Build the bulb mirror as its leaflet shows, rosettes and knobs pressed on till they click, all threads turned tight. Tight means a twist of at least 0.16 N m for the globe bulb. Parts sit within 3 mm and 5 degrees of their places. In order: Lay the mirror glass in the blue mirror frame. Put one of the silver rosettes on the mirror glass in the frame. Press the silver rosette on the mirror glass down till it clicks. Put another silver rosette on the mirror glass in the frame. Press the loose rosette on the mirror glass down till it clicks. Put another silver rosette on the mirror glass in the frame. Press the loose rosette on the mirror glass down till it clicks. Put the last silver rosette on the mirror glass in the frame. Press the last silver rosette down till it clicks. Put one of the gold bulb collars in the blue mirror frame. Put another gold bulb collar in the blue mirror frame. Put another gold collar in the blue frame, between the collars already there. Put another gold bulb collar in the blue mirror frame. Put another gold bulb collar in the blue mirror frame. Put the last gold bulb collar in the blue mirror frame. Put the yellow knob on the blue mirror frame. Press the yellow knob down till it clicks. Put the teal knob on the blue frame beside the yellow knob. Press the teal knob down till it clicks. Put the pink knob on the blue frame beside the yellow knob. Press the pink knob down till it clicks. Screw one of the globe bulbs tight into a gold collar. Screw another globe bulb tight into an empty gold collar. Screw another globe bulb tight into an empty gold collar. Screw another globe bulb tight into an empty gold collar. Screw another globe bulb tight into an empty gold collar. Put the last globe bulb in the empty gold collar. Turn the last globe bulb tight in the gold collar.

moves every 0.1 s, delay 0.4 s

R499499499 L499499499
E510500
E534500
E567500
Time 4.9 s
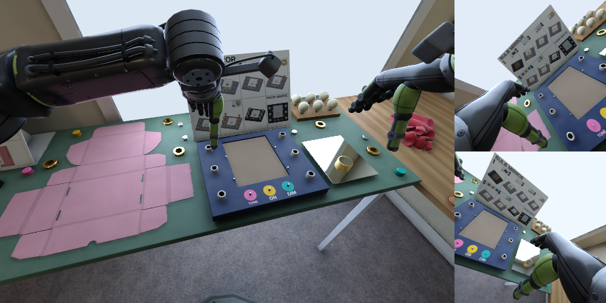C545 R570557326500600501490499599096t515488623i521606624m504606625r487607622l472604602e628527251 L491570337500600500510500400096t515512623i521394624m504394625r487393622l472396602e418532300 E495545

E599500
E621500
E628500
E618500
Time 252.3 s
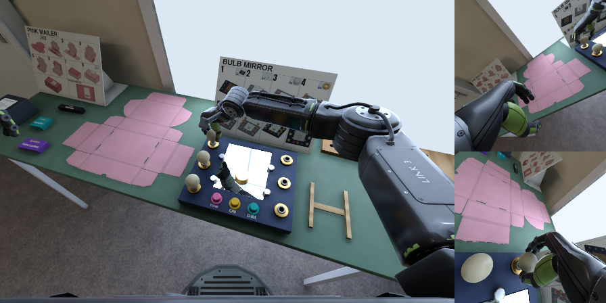C552 R485629372500600500432500573041t515518625i524573625m506574625r490543556l478541551e565566314 L380577314500600500481500402046t515484625i524423625m506423625r490460566l478461559e369548219 E500552

R482499499t500502500i500501500r500499504
R497498481t501506500r500499504l501499502
R515499465t500507500r500500502
R518499483t500503500r500500502l500500501
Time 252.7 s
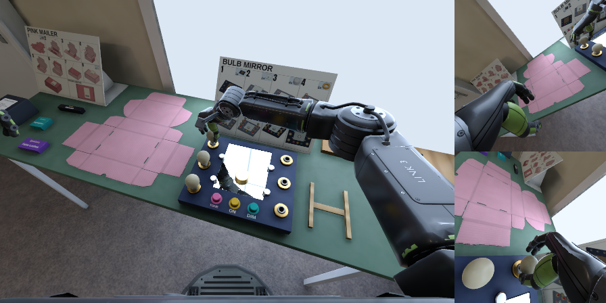C552 R482629372500600500432500573049t515513625i524576625m506577625r490542557l478541552e563566314 L380576314500600500481500402046t515484625i524423625m506423625r490460566l478461559e368548219 E500552

R510499510t499500500r500500502l500500502
R510499520499501500500t500499500
R515500517r500500502
R519500514m499496499l501500502
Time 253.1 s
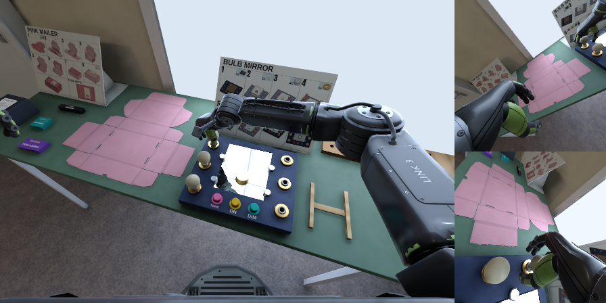C552 R482629363500600501432500573046t515517625i524577625m506578625r490541561l479539554e566566313 L380577314500600500481500402046t515484625i524423625m506423625r490460566l478461559e369548218 E500552

R520500511m499495499
R523499505i499498500l500500501e511497499
R522499502i498495500m500499500l500501501e512496499
R501500513i498491500m500501501r500499500
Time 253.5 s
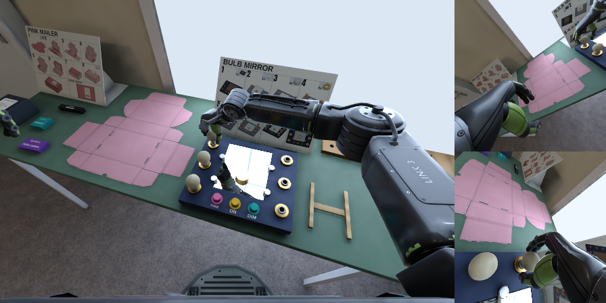C552 R486629371500600500432500573048t515516625i524578625m507580626r490541563l478539556e567566313 L380577314500600500482500402046t515484625i524423625m506423625r490460566l478461559e369548218 E500552

R477500523i499490499m500501500
R476499509i500497500m500501500r500500501
R489499487i501501500r500500501l500500501
R492498479t502501500
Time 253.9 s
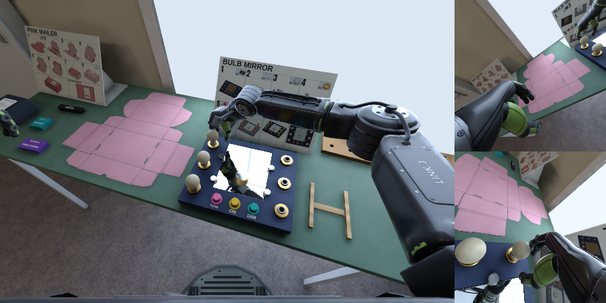C552 R493629374500600500432500574048t515516625i524582626m506576625r490541564l479539558e571565313 L380576314500600500481500402046t515484625i524423625m506423625r490460566l478461559e368548218 E500552

R485499481
R479499490t504503500
R479499495t505504500e482499501
R496499481t504507500e508493500
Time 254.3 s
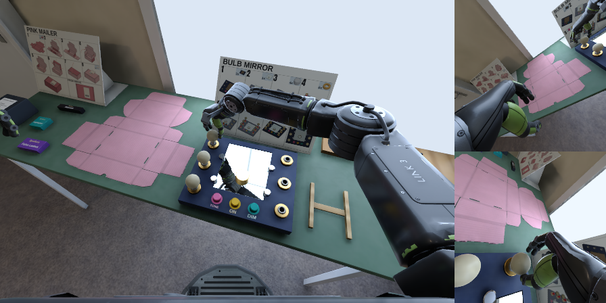C552 R486629375500600499432501573047t512515624i524576625m506577625r490540565l479539559e563566313 L380577314500600500482500402046t515484625i524423625m506423625r490460566l478461559e369548218 E500552

R514498466t502507499e531493498
R518499483t499502500
R511499510t498499500r500500501
R511500520
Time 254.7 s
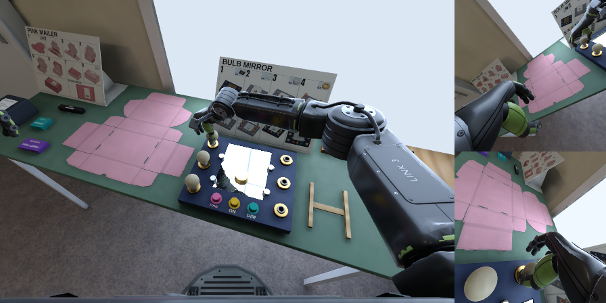C552 R478629371500600500432500573048t516514625i524577625m506577625r490540565l478539559e559566314 L380577314500600500482500402046t515484625i524423625m506423625r490460566l478461559e369548219 E500552

R515500518
R518500514m499496500
R519499511m499495499
R523499505i499498500
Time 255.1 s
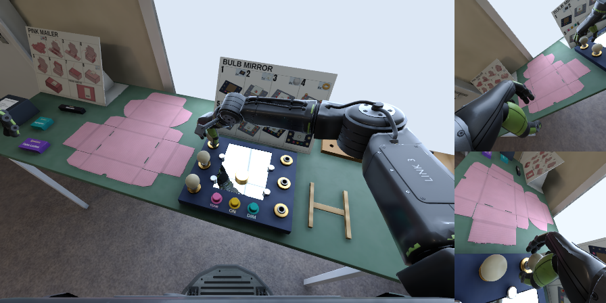C552 R483629367500600500432500573046t516517624i524577625m507580626r490540566l478539559e566564314 L380576314500600500481500402046t515484625i524423625m506423625r490460566l478461559e368548219 E500552

R523500502i498495500
R501500513i498491499m500501500
R477500523i499489499
R476499509i500497500e469500504
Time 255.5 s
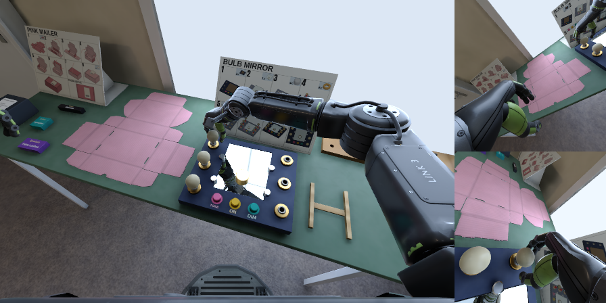C552 R490629373500600500432500573048t515517624i525583626m506577625r490540566l478539559e568565313 L380577314500600500481500402046t515484625i524423625m506423625r490460566l478461559e369548218 E500552

R489500487i501501500e498495501
R492498479
R485498481t504501500
R479498491t505502500
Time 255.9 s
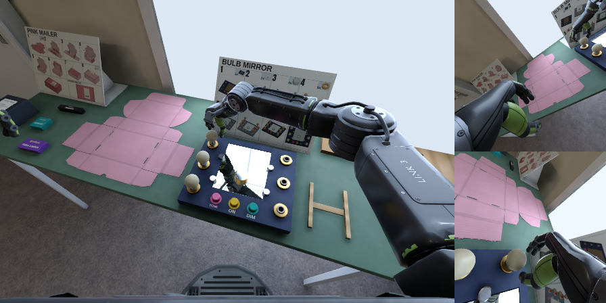C552 R487629379500600499432500573044t515517624i523575625m506577625r490540566l478539559e563566314 L380576314500600500482500402046t515484625i524423625m506423625r490460566l478461559e368548218 E500552

R479498495t505504500
R495499481t504506500
R514499466t502507500
R518499483t499502500e521495499
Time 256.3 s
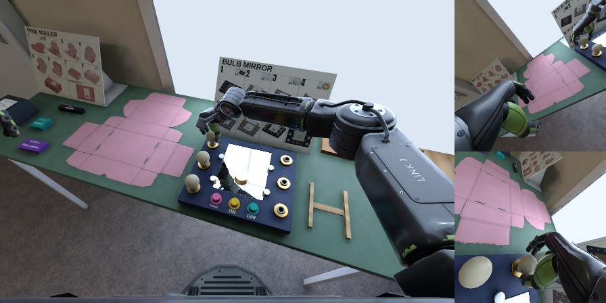C552 R482630372500600500432500573049t513513624i524577625m506577625r490540566l478539559e562565314 L380576314500600500481500402046t515484625i524423625m506423625r490460566l478461559e368548218 E500552

R511498510t498500500
R511499521t498498500m500499500
R515500518m499497500
R518500514m499496500
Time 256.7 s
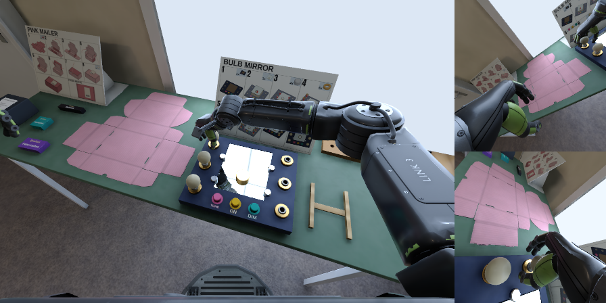C552 R482630363500600500432500573045t517518624i524577625m506577625r490540566l478539559e566565314 L380577314500600500482500402046t515484625i524423625m506423625r490460566l478461559e369548218 E500552

R519500511m499495499
R523500505i499498500m499495499
R522500502i498495500m500499500
R501500513i498491500m500501500
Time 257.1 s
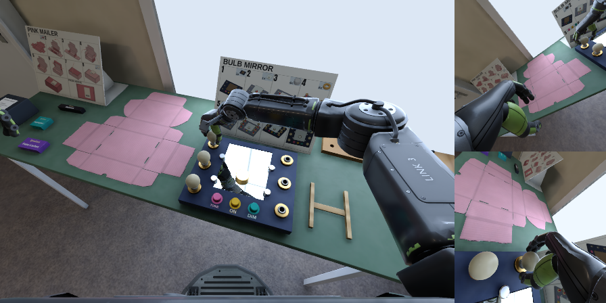C552 R486630370500600500432500573048t515516624i524578625m507580626r490540566l478539559e567564314 L380577314500600500482500402046t515484625i524423625m506423625r490460566l478461559e369548218 E500552

R477500523i499489500
R476499509i500497500e469500504
R490499487i501501500
R498498479t502501500
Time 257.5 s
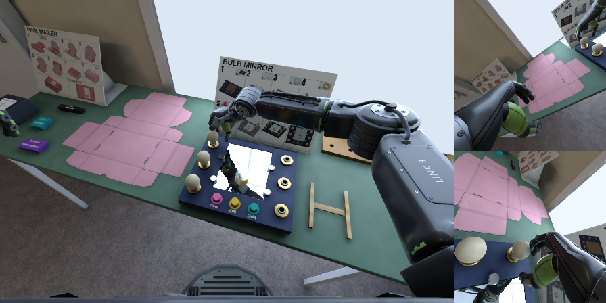C552 R493630374500600500432500574048t515516624i523582625m506576625r490540566l478539559e571564313 L380576314500600500481500402046t515484625i524423625m506423625r490460566l478461559e368548218 E500552

R498498482
R499499490t503502500
Rt501501500
hold
